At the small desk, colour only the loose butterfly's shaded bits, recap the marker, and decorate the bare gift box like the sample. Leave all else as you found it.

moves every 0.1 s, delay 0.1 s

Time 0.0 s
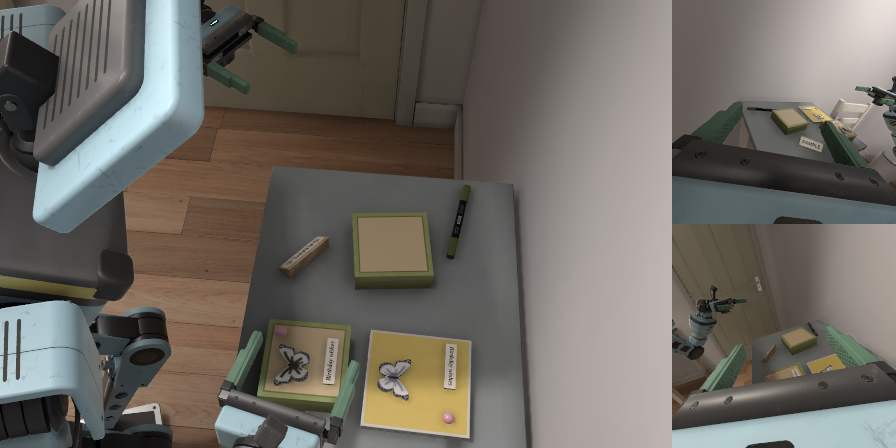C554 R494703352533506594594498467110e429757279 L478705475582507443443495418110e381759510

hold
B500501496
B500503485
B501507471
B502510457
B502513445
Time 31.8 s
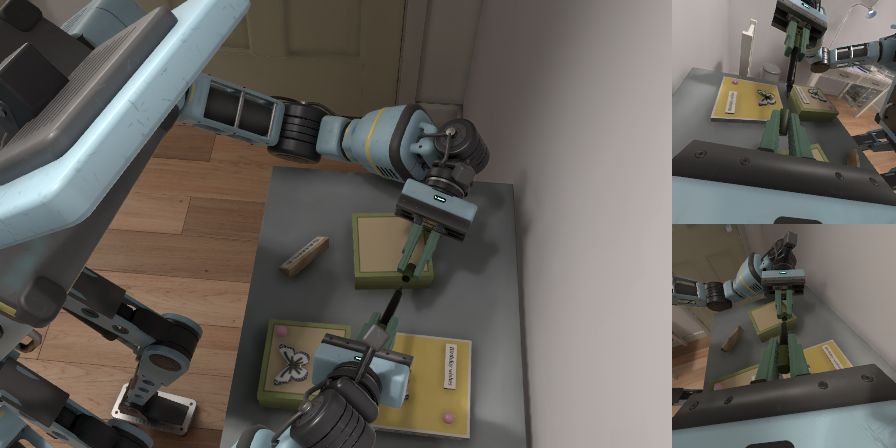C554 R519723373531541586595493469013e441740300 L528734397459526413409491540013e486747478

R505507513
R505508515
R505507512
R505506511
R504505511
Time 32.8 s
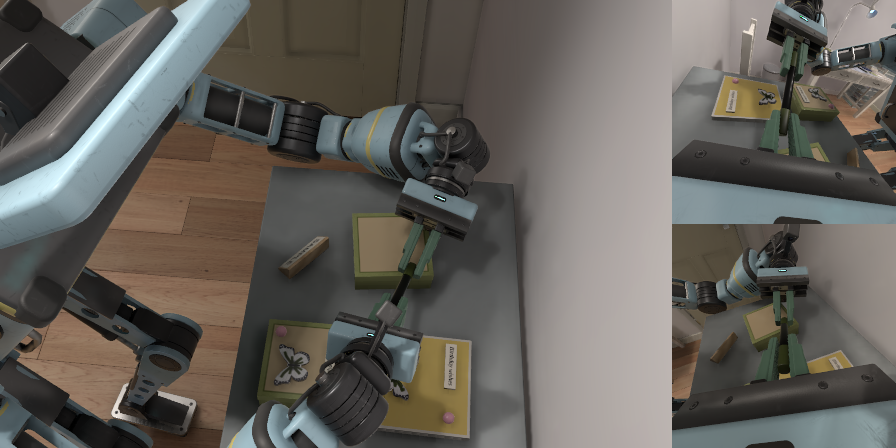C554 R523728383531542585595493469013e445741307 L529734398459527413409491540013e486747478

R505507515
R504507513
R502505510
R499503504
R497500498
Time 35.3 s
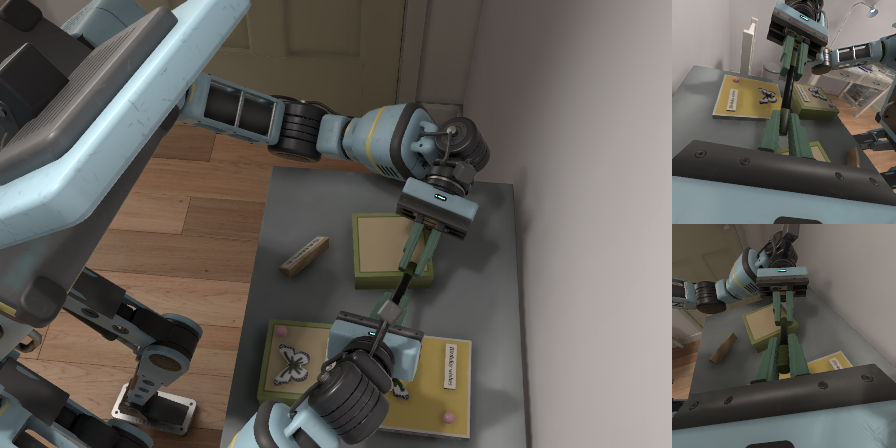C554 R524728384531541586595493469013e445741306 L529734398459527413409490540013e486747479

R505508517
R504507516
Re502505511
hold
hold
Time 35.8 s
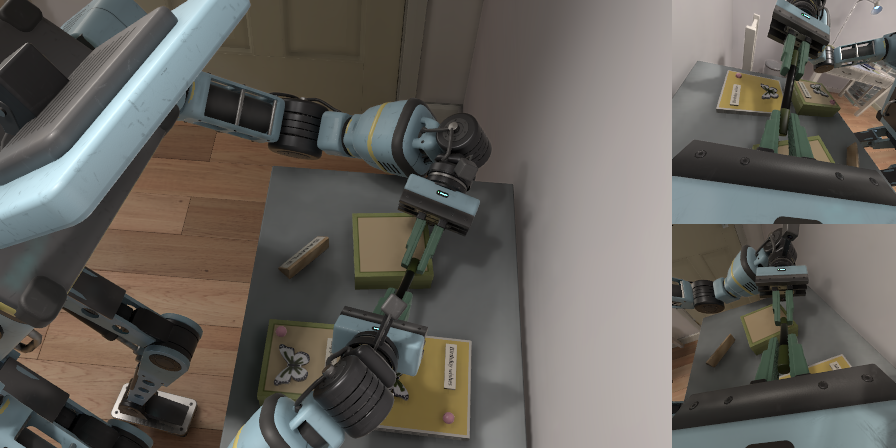C554 R525729386531542585595493469013e446741309 L530735400460529413408490539013e486746480

R499504506
R497501499
R496499495
R496497493
R497498496
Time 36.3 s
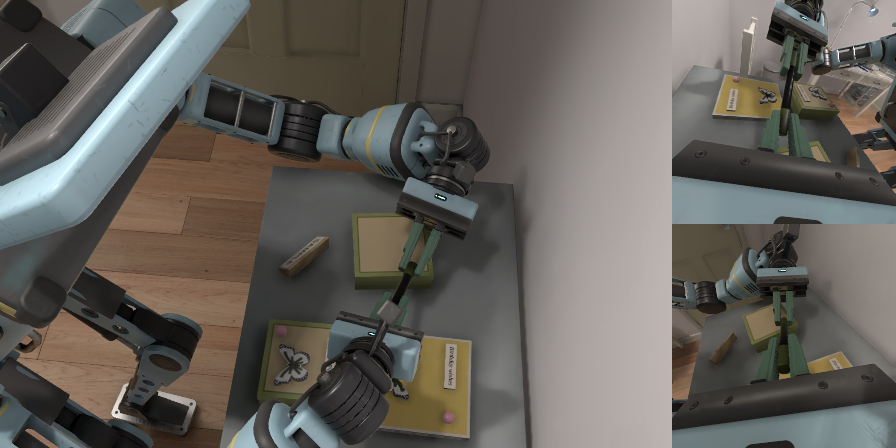C554 R523728383531541586595493469013e445741307 L529734398459527413409491540013e486746479

R499499498
hold
hold
hold
R500500499
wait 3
R498497495
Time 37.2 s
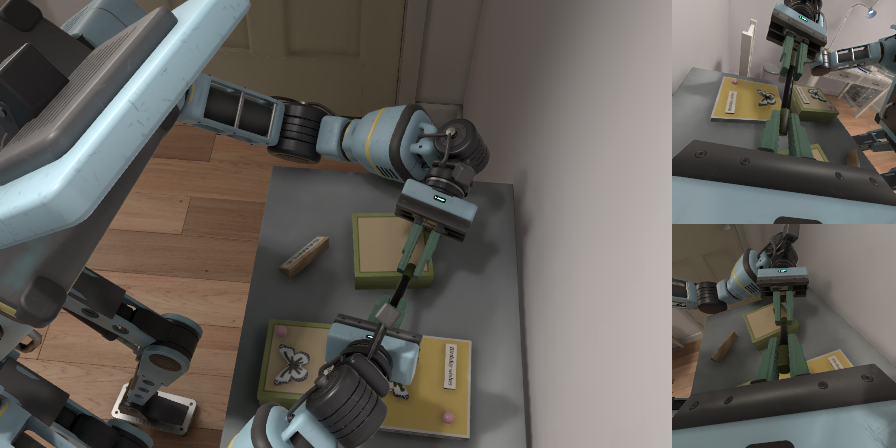C554 R523728382531541586595493469013e444741306 L528734397459526413409491540013e486747478

R495494489
R493492484
R493492482
R494493484
R496495490
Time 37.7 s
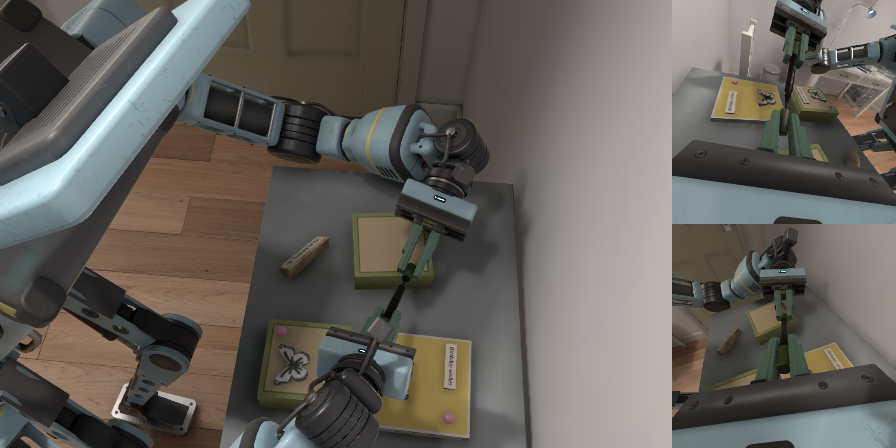C554 R520724375531541586595493468013e442740302 L528734397459526413409491540013e486747478

R500500501
R504505511
R507508516
R507508516
R505505512
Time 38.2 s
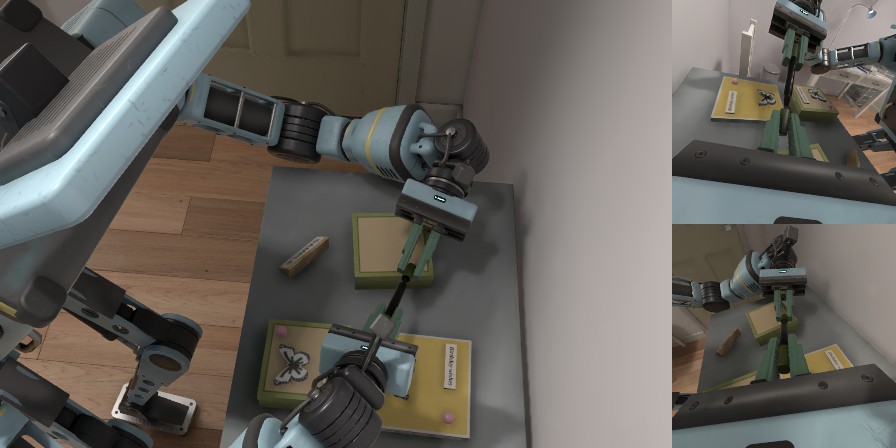C554 R521726378531541586595494469013e443740303 L528734397459526413409491540013e486747478

R503504508
R502503507
R502503507
R503503507
R502503506
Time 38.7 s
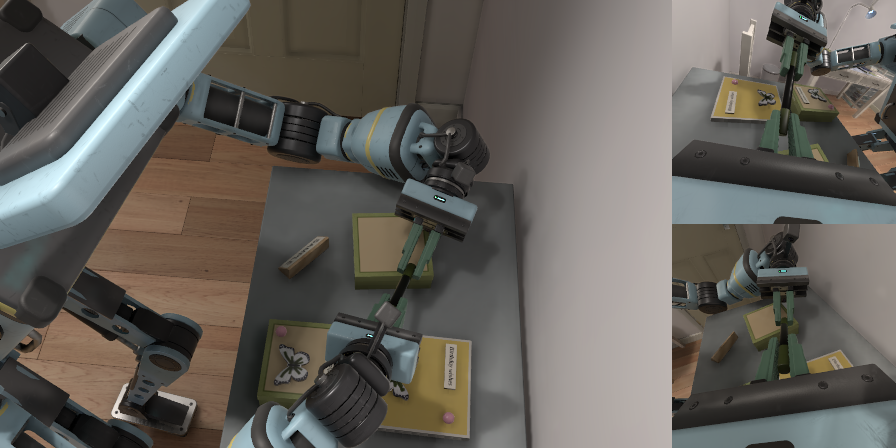C554 R523728383531541586595493469013e444741306 L528734397459526413409491540013e486747478

R502503505
hold
hold
hold
R499501501
R499500499
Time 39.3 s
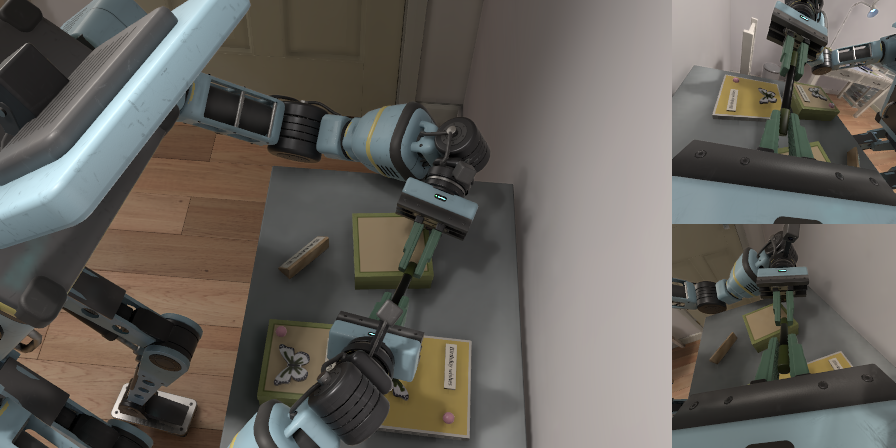C554 R523728384531541586595493469013e445741307 L529734398459527413409491540013e486747478

R499500498
R499500498
hold
R500500500
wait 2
R502502505
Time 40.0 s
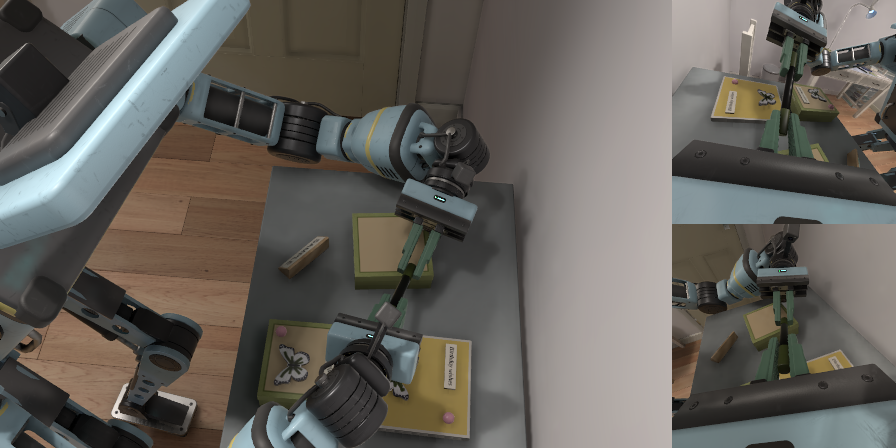C554 R523728383531541586595493469013e444741306 L528734397459526413409491540013e486747478

R504505511 L500500500499501501500
R505507515 L499499498497501501500
R506509518
R506510520 L496497493496501500500
R506510522 L495495490495502501500
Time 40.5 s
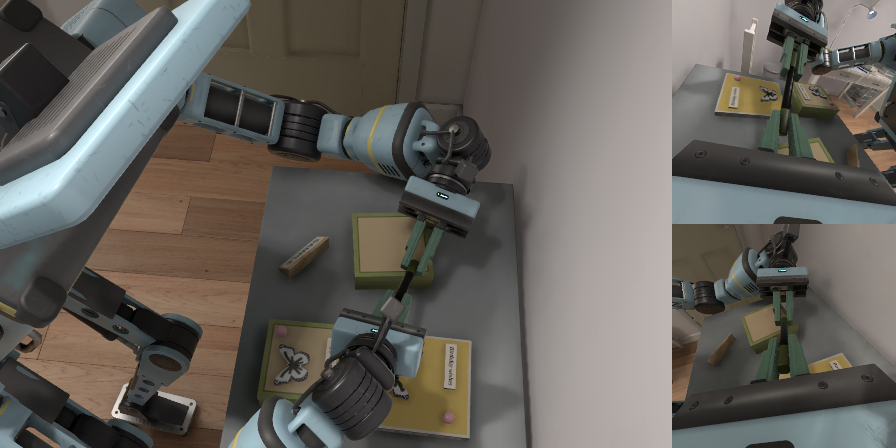C554 R525729385531542586595493469013e446741308 L530735400459526413409490540013e486747479

R505510520 L493494488
hold
hold
hold
R500505508 L491493484497502501500
R497502502 L491493484498501500500
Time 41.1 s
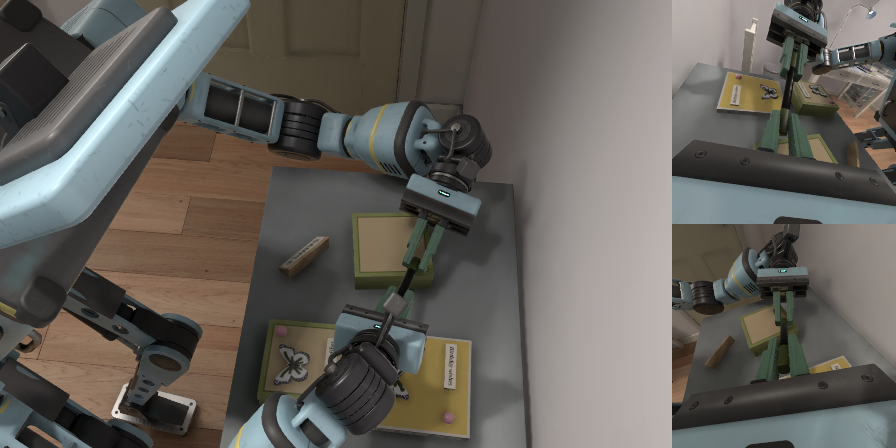C554 R525730387531542586595493469013e446741309 L530735401459526413409490540013e486746479

R497500497
R497498496 L495495490499501500500
R497498496 L497497494
R498499497 L498498497500500500500
R499500498
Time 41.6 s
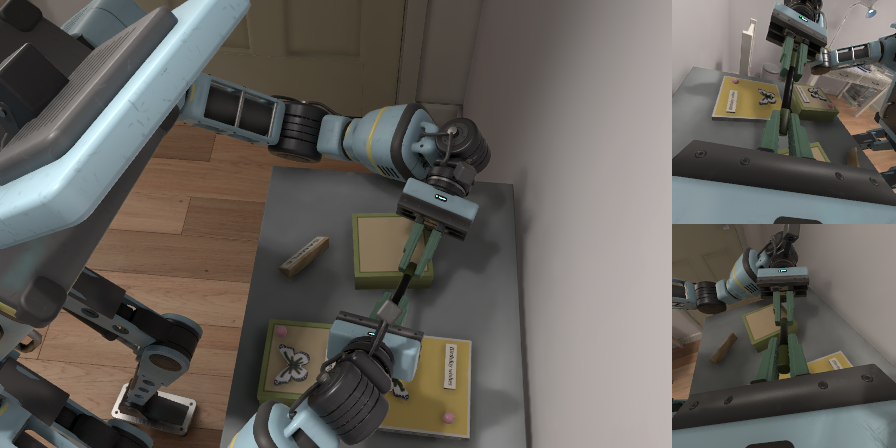C554 R523728383531541585595493468013e445741306 L529734398458526413409491541013e486746478

hold
R500500499 L500500500
hold
L500500500
R499499499
R499499498
R499499498
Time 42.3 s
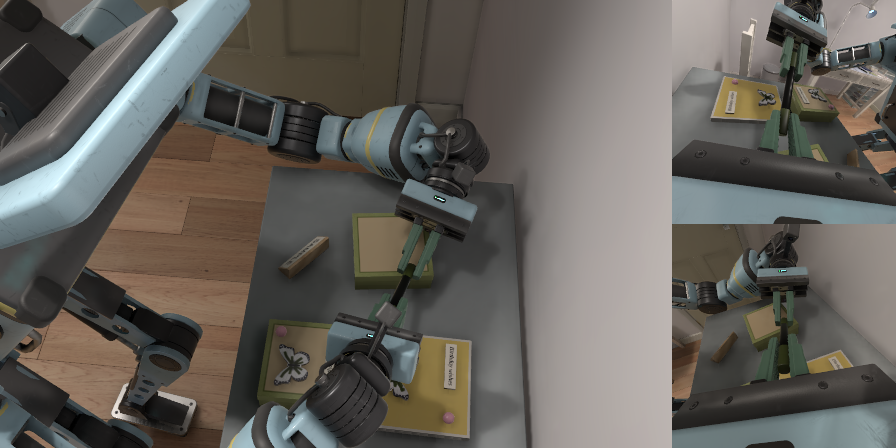C554 R523728383531541586595493469013e444741306 L528733397459526413409491540013e486747478

hold
hold
R500500500500500500517
R500500499
R497496491e497501497
R492490481
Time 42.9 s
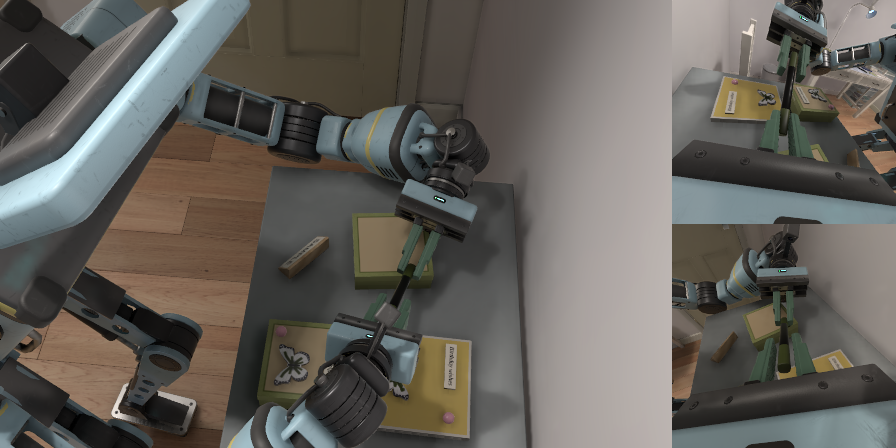C554 R523728382531541585595493468030e444741305 L528734397459526413409491540013e486747478

R489486472
R486485467 L501500501
R479487465 L505502509502499499500
R472490464 L511504519504498498500
R467493465 L517506531507497496500
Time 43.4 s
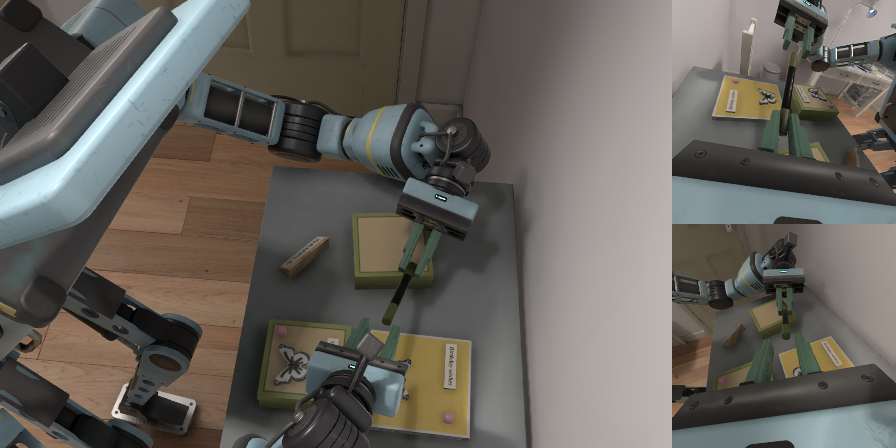C554 R516721367532541585595493468030e438740296 L529734399459528413409491540013e486746479

R465495465 L522508539509496494500
R465495465 L525509544510495494500
R465495465499499500500 L526510546510495494500e503485518
R467496467 L526509547510495494500
R469496469e469500483 L526510547510496495500
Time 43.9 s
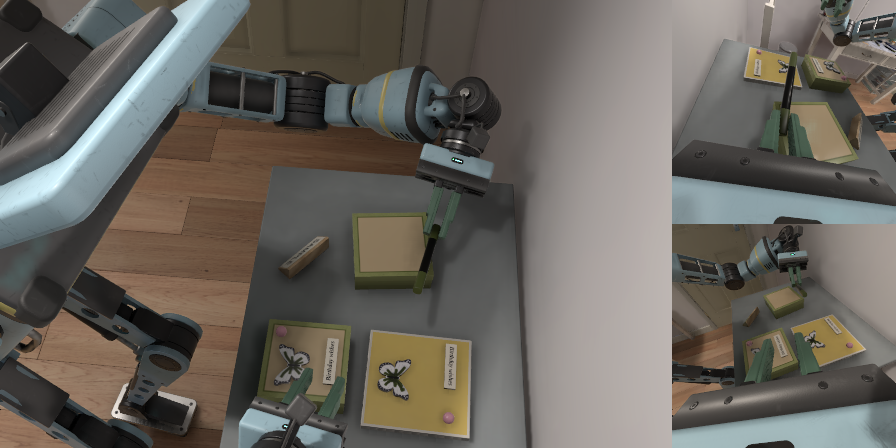C554 R498718348532541585595493468030e421740281 L541738419469544416405494531013e488739489

R476497476e476501489 L526510547510496494500
R484498484 L526511545511495494500
R492499492 L522514538509495495500
R498500498 L516517528507497496500
L508519515
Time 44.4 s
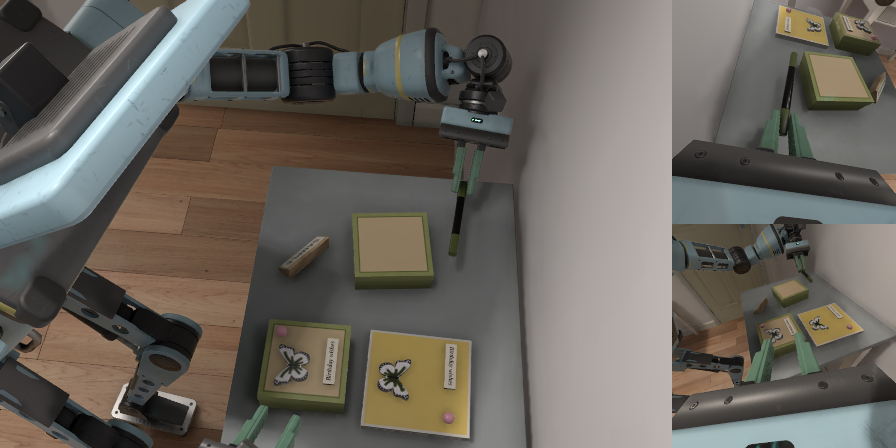C554 R486716337531542585595493469030e410740275 L554744443481561423403498523013e490729496

L503517505501499499500
L500514500
L500509499
L500505499
L500502500500500500515
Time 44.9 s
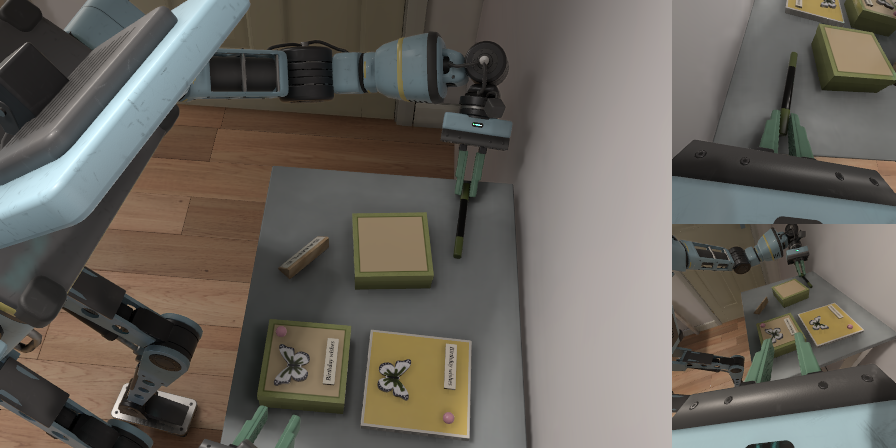C554 R486716337531542585595493469030e410740275 L557752447484564425402500521013e489730497

hold
hold
hold
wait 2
L500490499
L500481497
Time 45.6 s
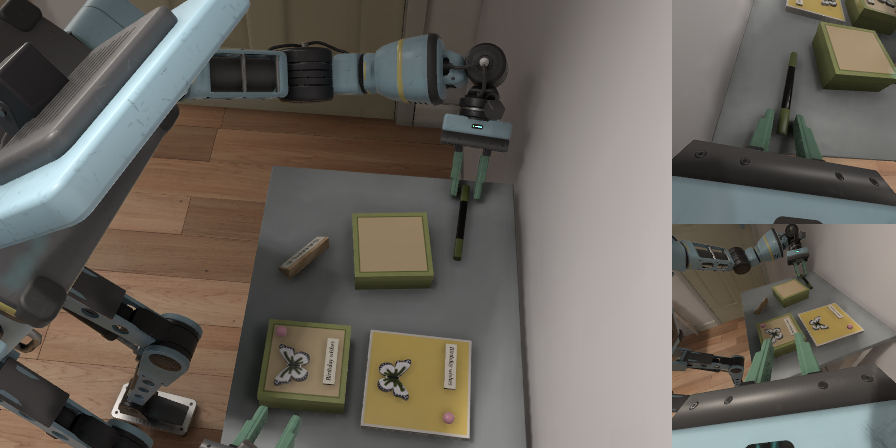C554 R487716337531542585595493469030e410740275 L557753447484564425402500521028e489730497

L498481489
L496487478500499500500
L494492464501498500500
L492496454
L491499450500498500500e502513481
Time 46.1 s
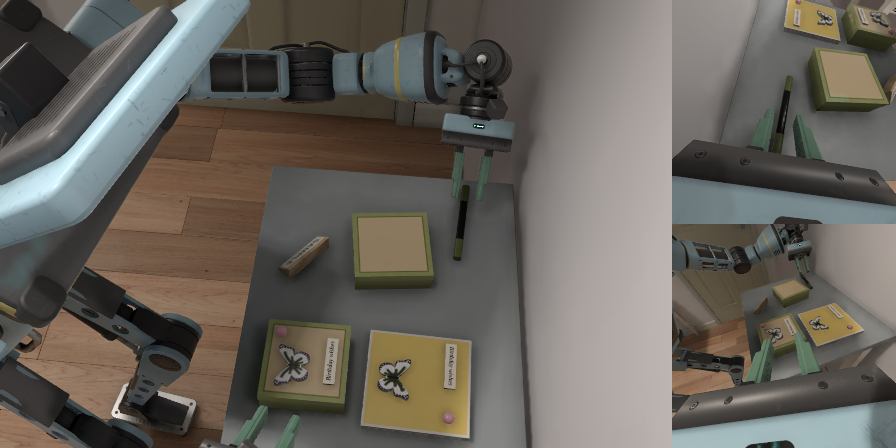C554 R487716337531542585595493469030e410740275 L555745438485565425402500519028e490730495

L492500449500497500500
L492499449
L492498449500498500500
L492498449500498500500
L492499450501498500500
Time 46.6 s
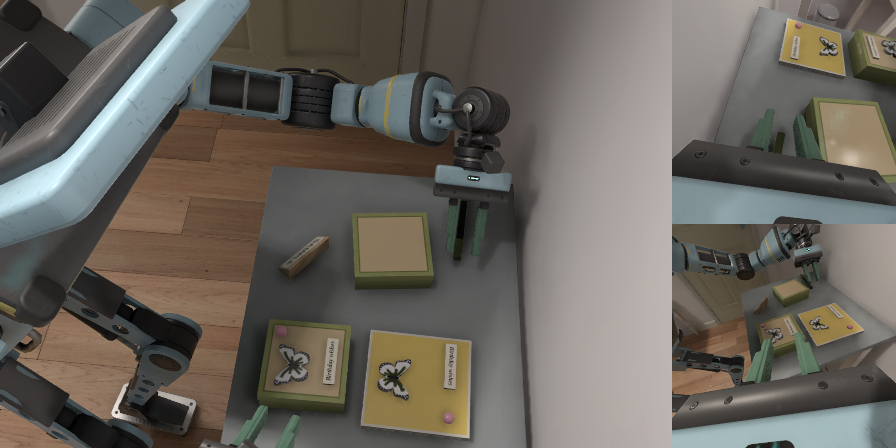C554 R487716337531542585595493469030e410740276 L551744410488565425401500515028e492735484

L491499450501498499500
L491498450500497499500
L492498449500497500500e504503468
L492499450500498500500e504501465
L492499449500498500500
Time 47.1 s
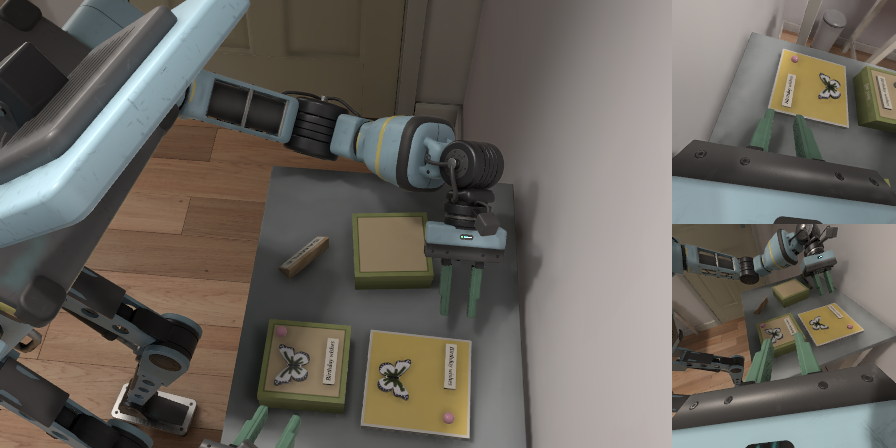C554 R487716337531542585595493469030e410740275 L546743383492566426401500511028e495737469

L492498450501497500500
L493499453501497499500
L493498456500498499500
L494499466500498500500
L496499477
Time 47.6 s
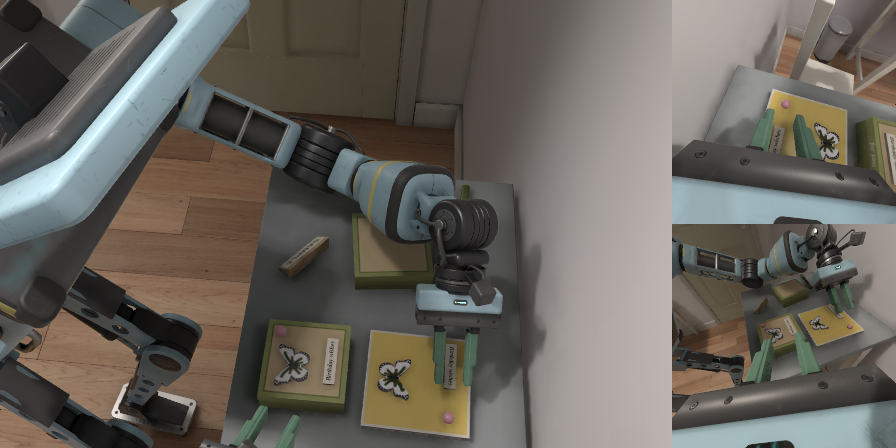C554 R487716337531542585595493469030e410740275 L542742356495567426400500507028e496734451

L499500489
hold
L500500500
hold
L500501500
L500508497
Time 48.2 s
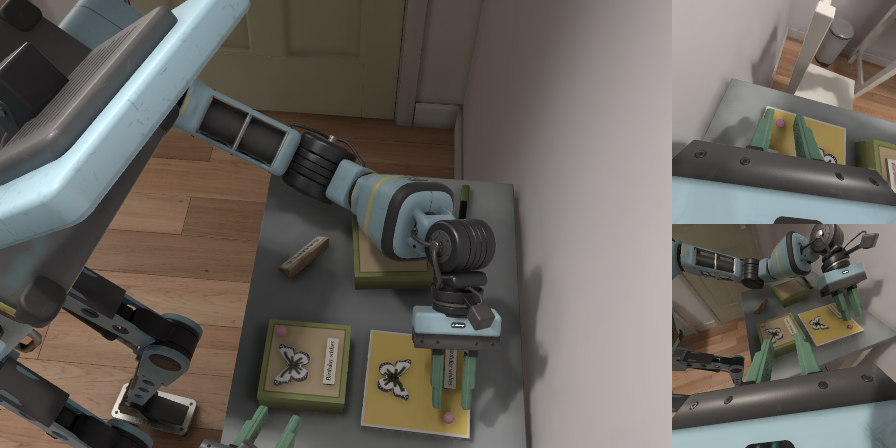C554 R487716337531542585595493469030e410740275 L541742350496567426400500506028e496733446

L500514494
L500514495
L500509497
L500507499
L500506500
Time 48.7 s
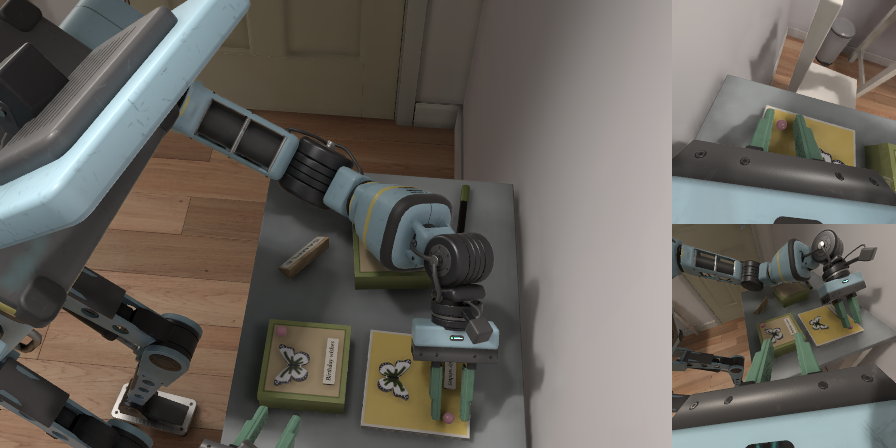C554 R487716337531542585595493469030e410740275 L540748348496567426400500506028e495734445

L500504500
hold
hold
L500500500500500500482
hold
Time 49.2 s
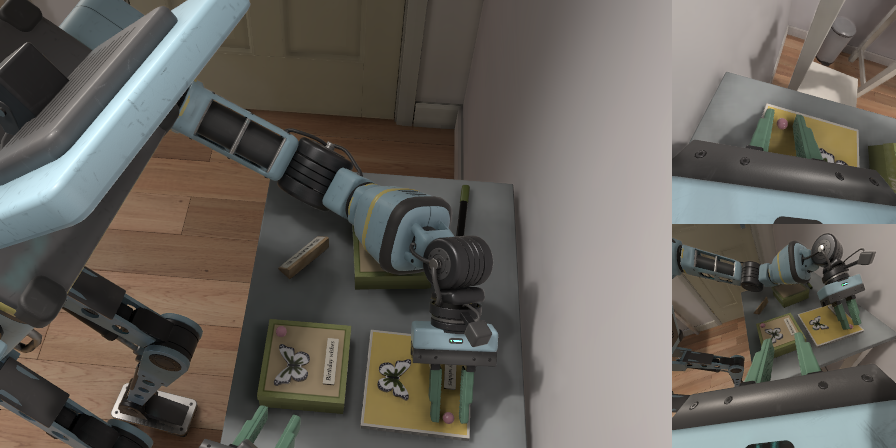C554 R487716337531542585595493469030e410740275 L540749348496567426400500506025e494735445

hold
L500500500500500500494
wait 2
L500498500500500500504
L500495500
L500487502
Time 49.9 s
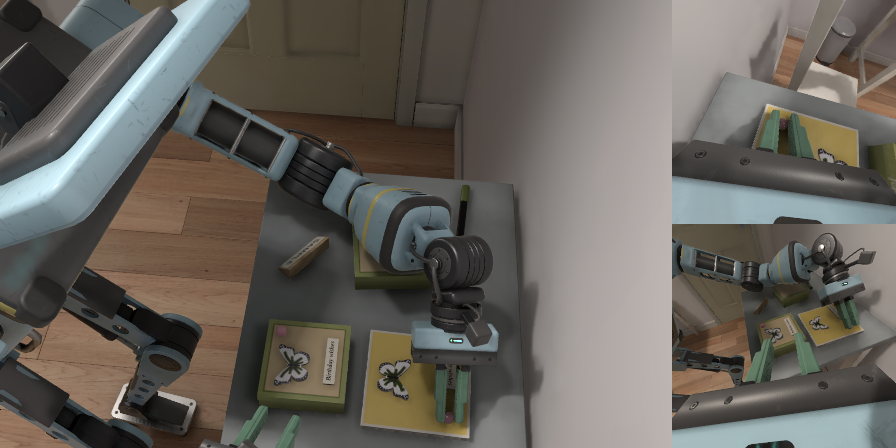C554 R487716337531542585595493469030e410740275 L540748348496567426400500506014e494735445

L499481508
L497484523500503500500e502501516
L496490539500506500500e501507527
L495493549500507500500e500508536
L494493553500507500500e499506538
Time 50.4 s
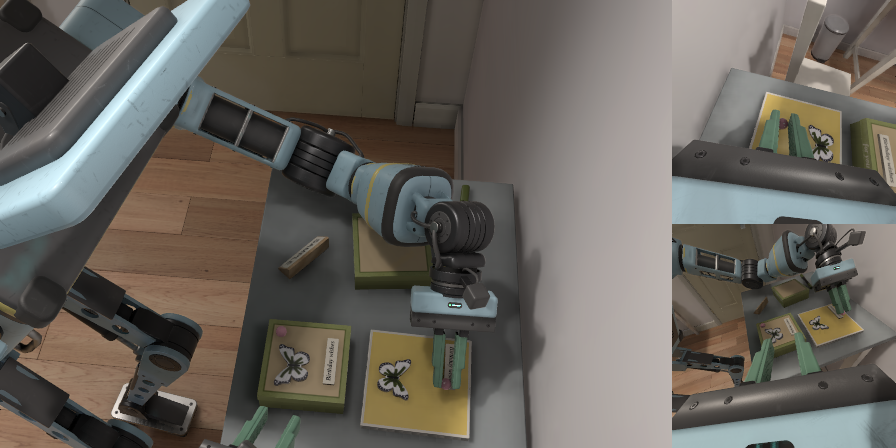C554 R487716337531542585595493469030e410740275 L539742360493567426401500510014e496735452

L494492554500507501500
R500500500 L494493553500507501500
L494493553500507500500
L494493553500507500500
L494493551500507501500
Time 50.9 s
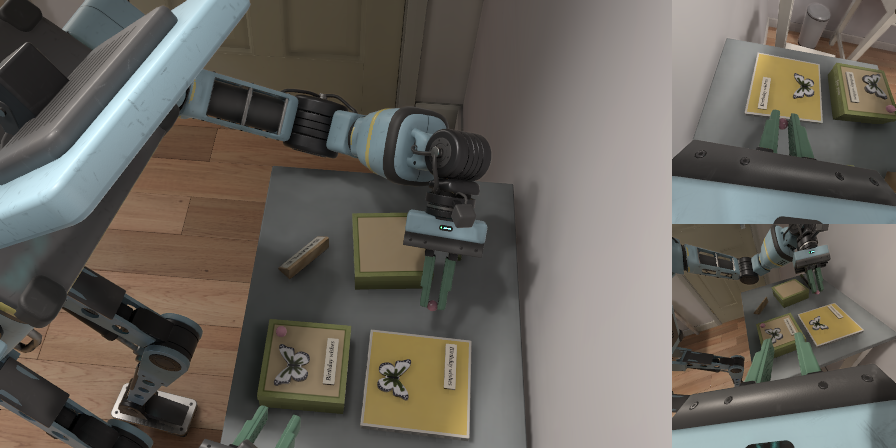C554 R487716337531542585595493469030e410740275 L536738389484567428403501523014e494737473

L495494547500506501500
L496495537500505501500
L497497525
L499498512500502500500
hold
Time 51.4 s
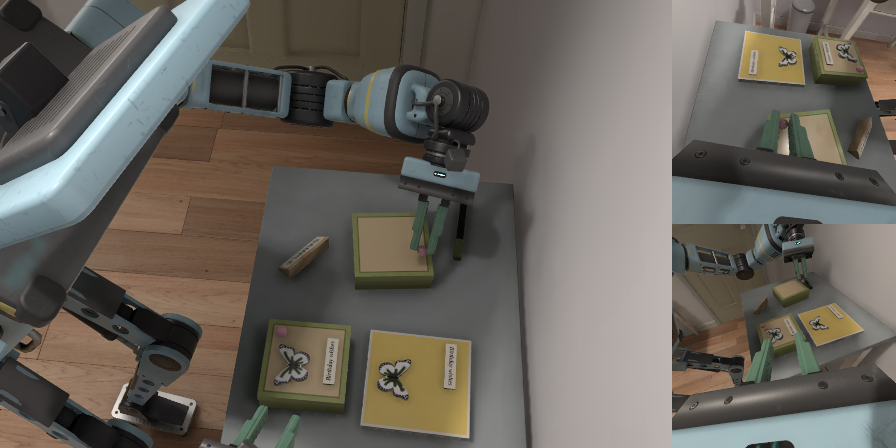C554 R487716337531542585595493469030e410740275 L534735409478567429405500530014e491735487

hold
hold
L499507497e498506496
L499513495
L498514495
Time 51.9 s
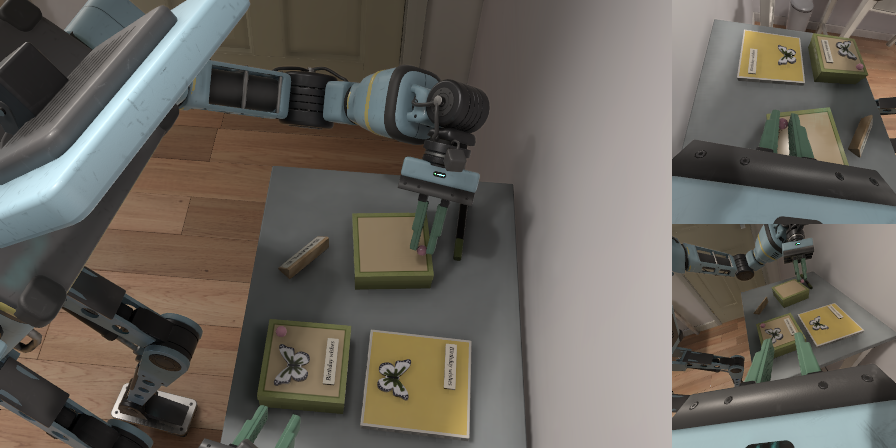C554 R486716337531542585595493469030e410740275 L534737408477567429405500531014e491736487

L499511496
L499509497
L500507499
L500505500
L500504500500500500512
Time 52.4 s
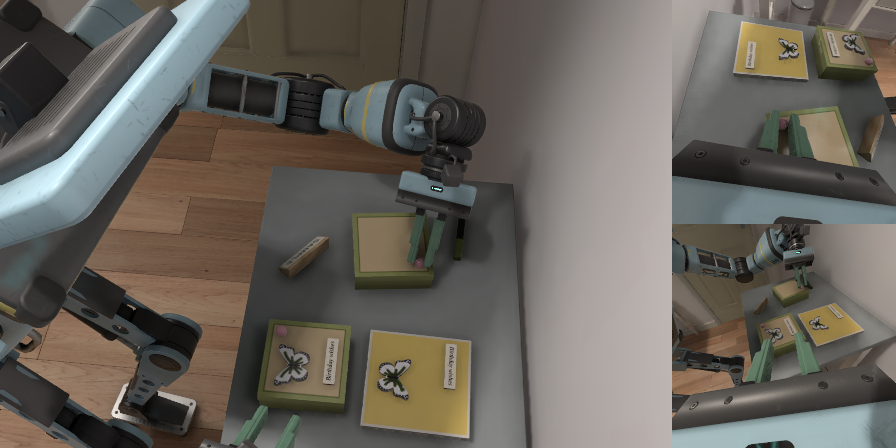C554 R487716337531542585595493469030e410740275 L534742407477567429405500531014e489739486

hold
L500501500
hold
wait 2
L500494500
L500489500500500500474
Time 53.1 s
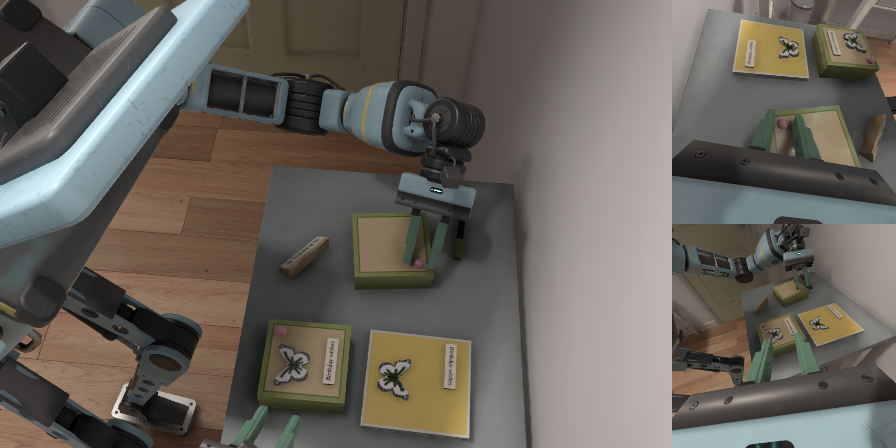C554 R487716337531542585595493469030e410740275 L534743407477567429405500531026e489739487

L500489500
L500494500
hold
L500501500
L500503500
